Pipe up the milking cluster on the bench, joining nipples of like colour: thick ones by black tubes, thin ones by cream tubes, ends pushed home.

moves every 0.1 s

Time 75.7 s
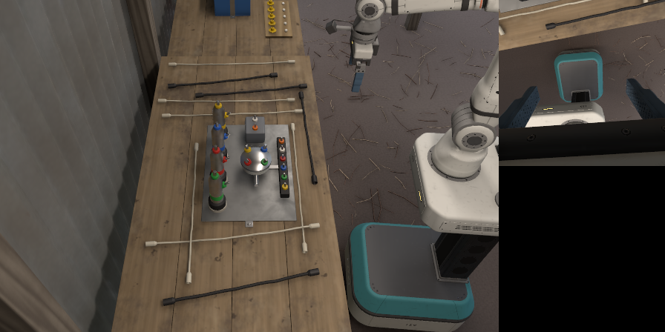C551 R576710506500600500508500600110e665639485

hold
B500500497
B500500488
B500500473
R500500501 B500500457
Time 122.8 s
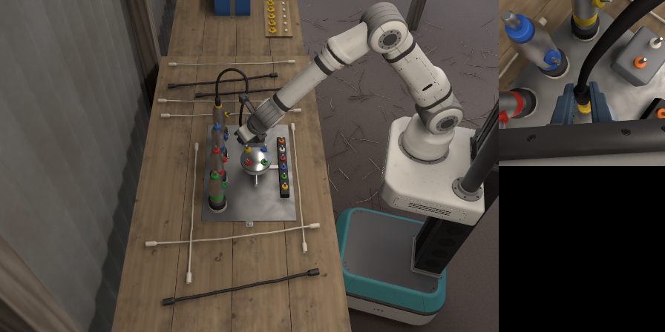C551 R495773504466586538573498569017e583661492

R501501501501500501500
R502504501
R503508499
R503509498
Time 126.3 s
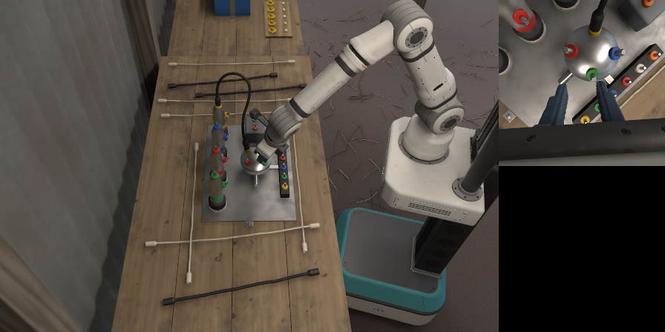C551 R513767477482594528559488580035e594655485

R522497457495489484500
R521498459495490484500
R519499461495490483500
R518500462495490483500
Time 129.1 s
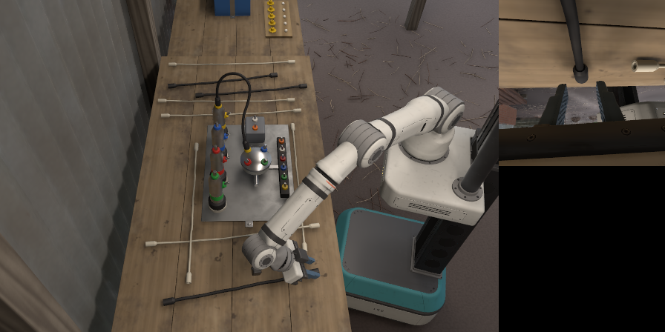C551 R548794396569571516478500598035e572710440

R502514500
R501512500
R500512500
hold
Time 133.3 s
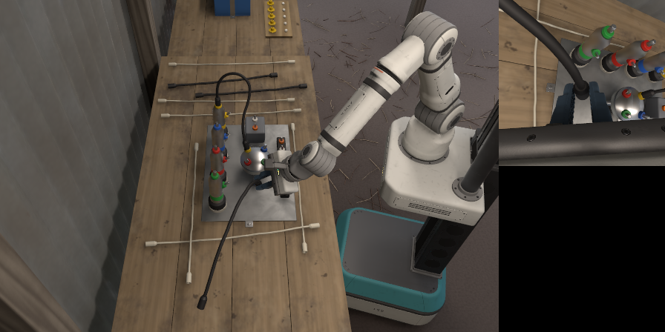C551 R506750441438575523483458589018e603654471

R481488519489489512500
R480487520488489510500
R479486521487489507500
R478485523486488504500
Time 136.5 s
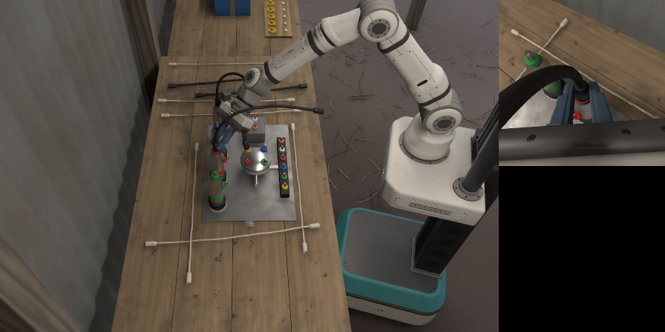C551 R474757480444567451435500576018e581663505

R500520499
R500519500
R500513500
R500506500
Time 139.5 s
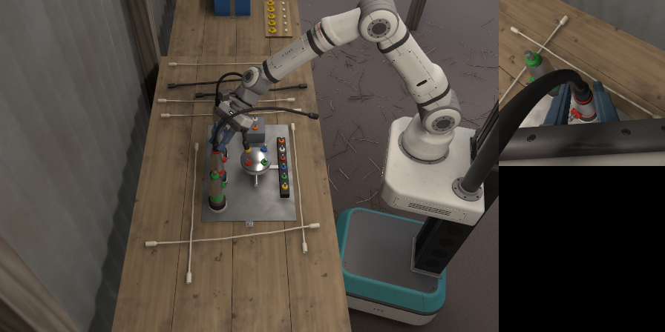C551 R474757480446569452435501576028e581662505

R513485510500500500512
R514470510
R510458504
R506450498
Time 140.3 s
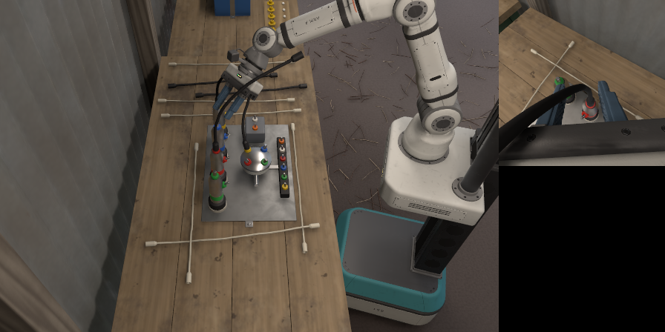C551 R480719480442566453436498576040e600650504

R501447484500503504500
R500453476500502503500
R500460467
R499472457500499500500
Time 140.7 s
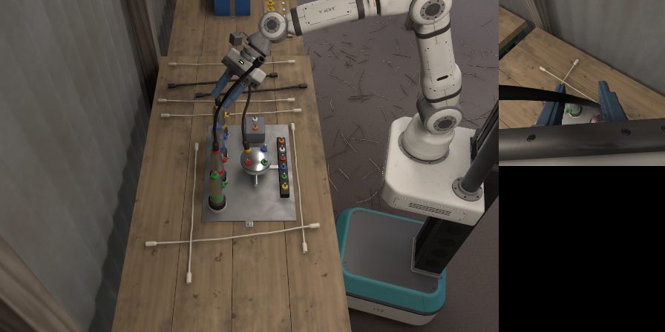C551 R480700468439564454437496578040e607647501

R498486451500498499500
R498503453500498497500
R499514460500498495500
R499520473500498495500
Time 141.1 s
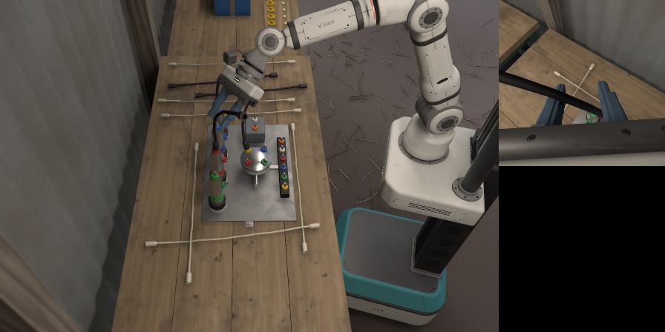C551 R480701451443567453435499576040e604648495

R500522484500499496500
R500514493
R501505498
hold
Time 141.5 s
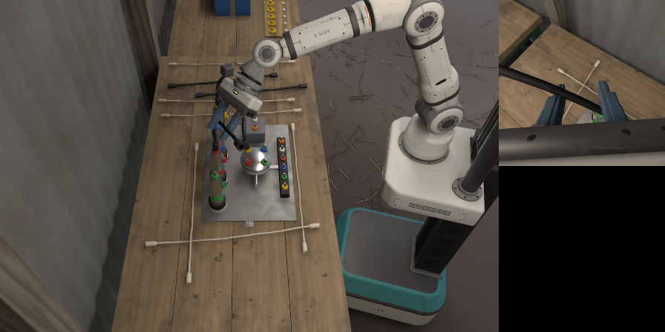C551 R480707447445569452435501576040e601650493

hold
hold
hold
R505496501502498495507
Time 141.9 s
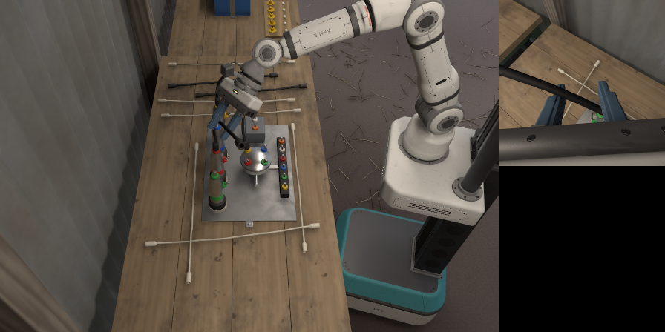C551 R480707447446569452434501575040e601650493

R509492502504496490515
R513489504505495487500
R515488505506494485518
R516487505507494484500
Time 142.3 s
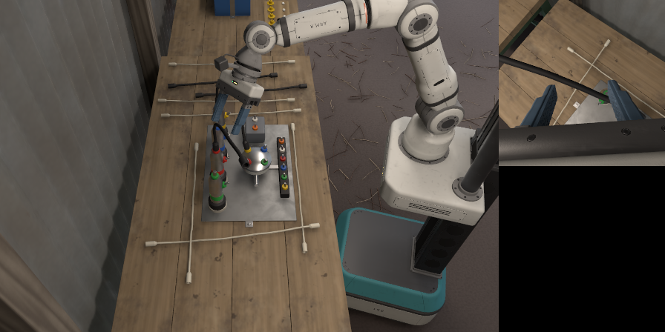C551 R486702448465582455429509570064e598651493

R516487505507494484506
R515488505506495485500
R512489504505496488500
R507494502503497493500
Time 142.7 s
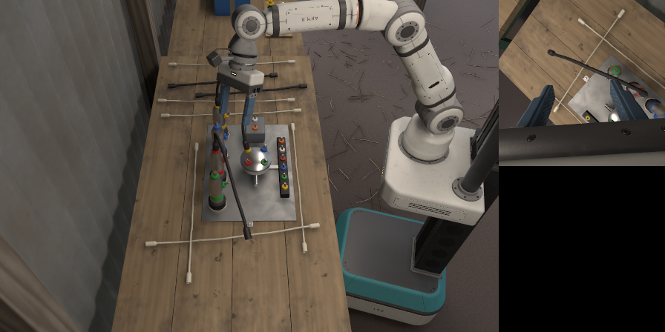C551 R491697450484590460427517566069e591656492

R503498500501499497500
hold
hold
hold
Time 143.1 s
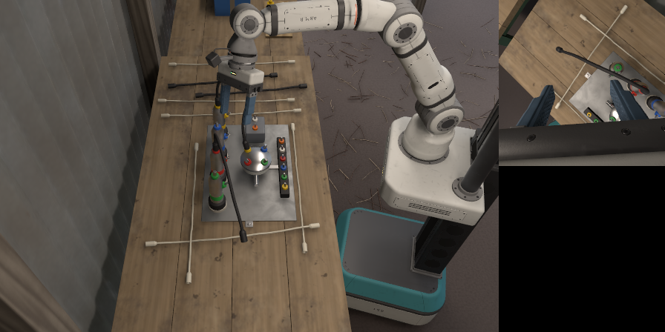C551 R492697450486591460427518566069e590656491

hold
hold
hold
hold
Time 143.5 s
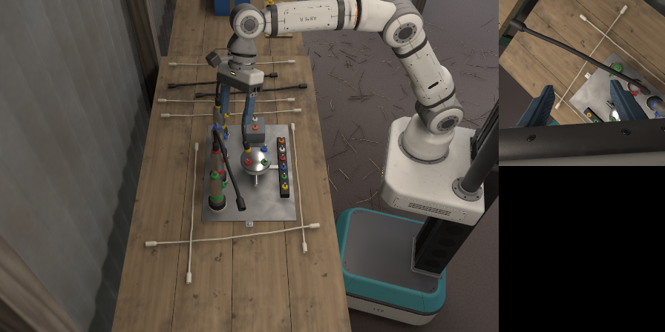C551 R492697450486591460427518566069e590656491

hold
hold
hold
hold
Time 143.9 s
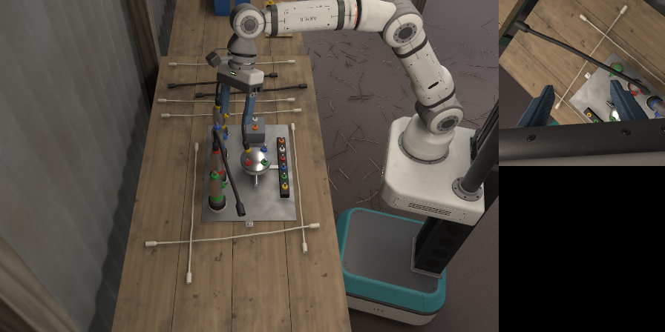C551 R492697450486591460427518566069e590656491

hold
hold
hold
hold
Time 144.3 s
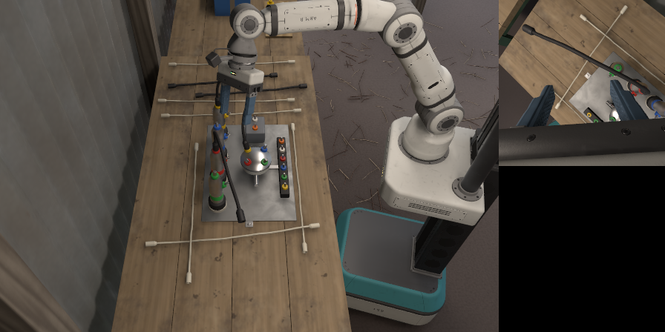C551 R492697450486591460427518566069e590656491

hold
hold
hold
hold
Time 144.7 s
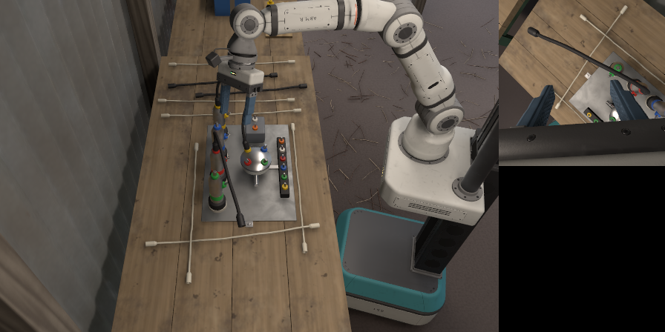C551 R492697450486591460427518566069e590656491

hold
hold
hold
hold
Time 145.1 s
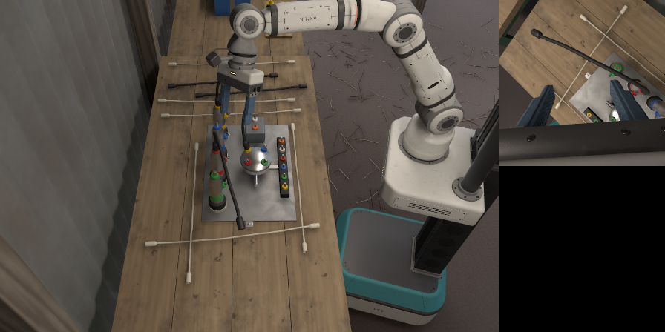C551 R492697450486591460427518566069e590656491

hold
hold
hold
hold
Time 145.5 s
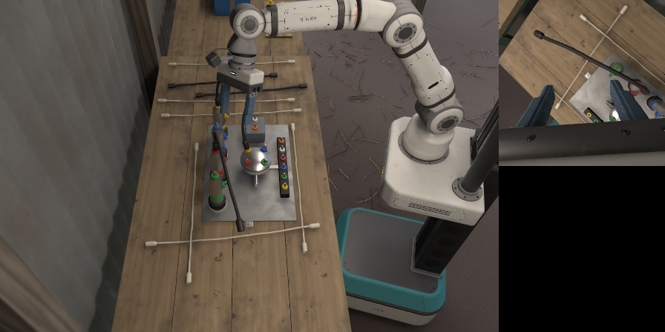C551 R492697450486591460427518566069e590656491

hold
hold
hold
hold
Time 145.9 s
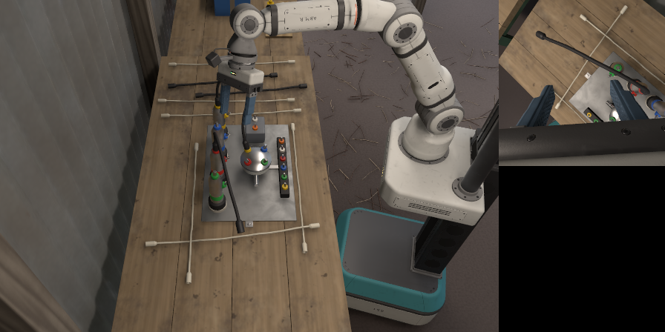C551 R492697450486591460427518566069e590656491

hold
hold
hold
hold
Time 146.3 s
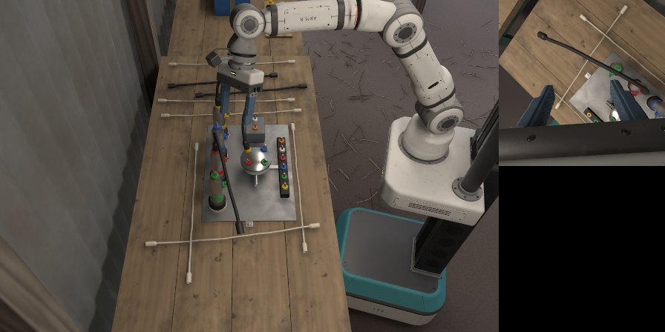C551 R492697450486591460427518566069e590656491

hold
hold
hold
hold
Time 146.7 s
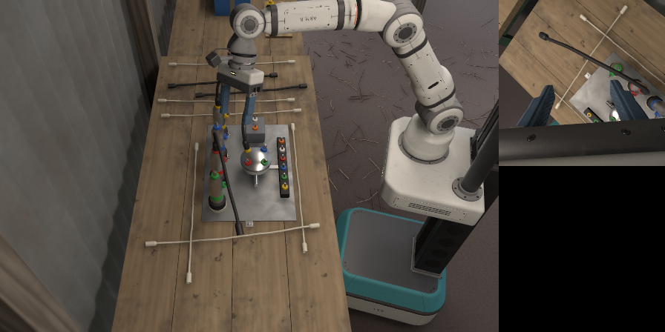C551 R492697450486591460427518566069e590656491

hold
hold
hold
hold
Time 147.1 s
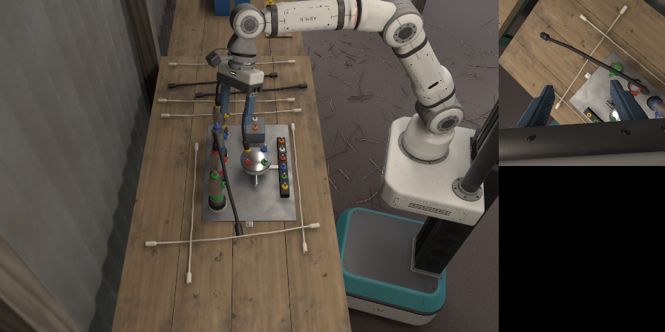C551 R492697450486591460427518566069e590656491

hold
hold
hold
hold
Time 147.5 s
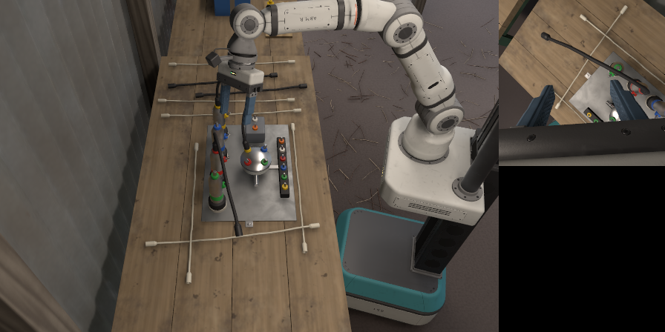C551 R492697450486591460427518566069e590656491

hold
hold
hold
hold
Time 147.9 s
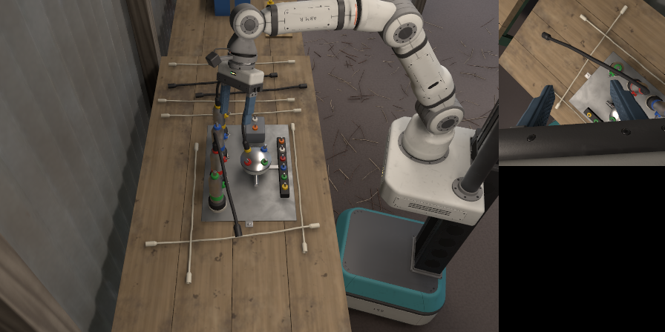C551 R492697450486591460427518566069e590656491

hold
hold
hold
hold
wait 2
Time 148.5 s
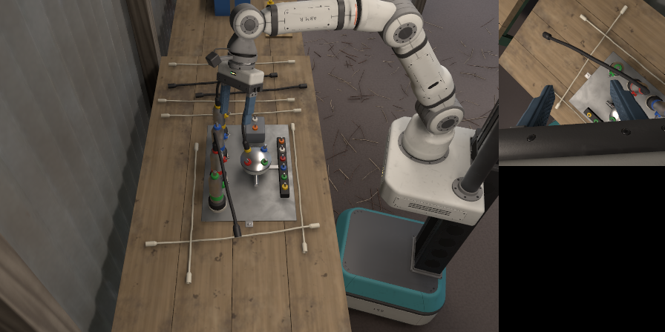C551 R492697450486591460427518566069e590656491

hold
hold
hold
R514495495497502499477
R528491490495505499500
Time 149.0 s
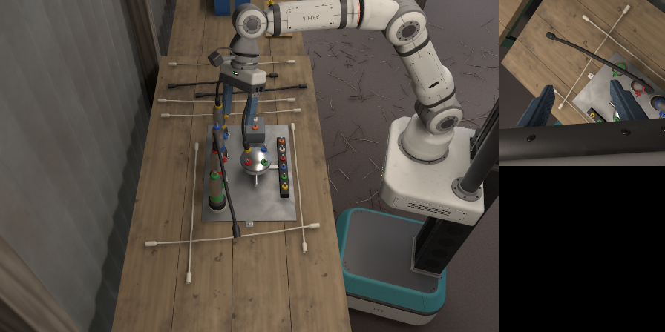C551 R495697449486590458429520567069e592655491

R540492485492507499500
R543497483490509498500
R541507482489511497500
R539515481488512497500
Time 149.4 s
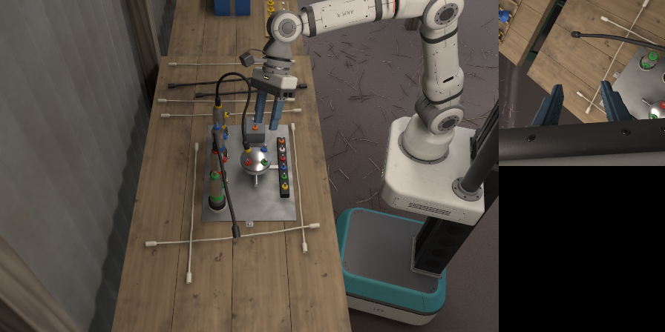C551 R510696443482584449438530572046e611645494

R535523482487512497500
R529529483487513497500
R523533483487513496500
R519535482486513496500
